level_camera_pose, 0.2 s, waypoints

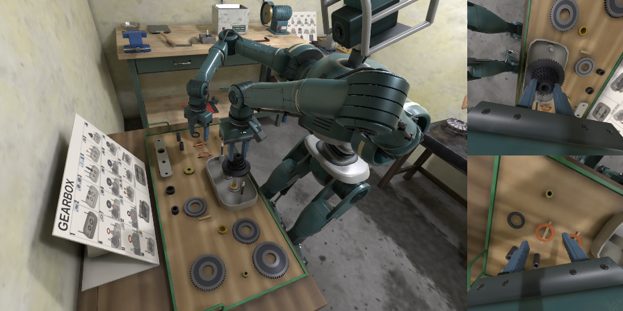R -107 604 776, 0 100 0, 83 0 -56, 66. L 44 487 531, 0 100 0, -93 0 -36, 33. Base. Camera 676, 4 68 73, 100 -7 0
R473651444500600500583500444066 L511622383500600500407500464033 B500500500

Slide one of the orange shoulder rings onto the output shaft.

L511622383500600500407500464000
